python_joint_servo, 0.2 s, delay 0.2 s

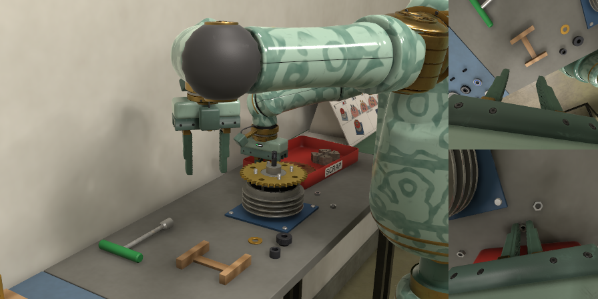R joints 62 23 -79 80 91 -99 -4, 483 -116 853, 0 0 -100, 100 1 0, 12. L joints 105 71 -103 128 122 -103 44, 360 305 1052, 0 1 -100, -71 -70 0, 49. Torso joints 390. Base. Camera -196 1081 1402, 53 -79 -32, -83 -56 0
right.servo_j([1.077, 0.404, -1.372, 1.402, 1.590, -1.733, -0.066])
right.gripper.move(0.012)
left.servo_j([1.828, 1.239, -1.805, 2.235, 2.130, -1.795, 0.760])
left.gripper.move(0.049)
torso.move(0.390)
base.move(0.000, 0.000, 0.000)

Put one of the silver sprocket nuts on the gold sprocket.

right.servo_j([1.137, 0.423, -1.364, 1.490, 1.682, -1.828, -0.257])
right.gripper.move(0.009)
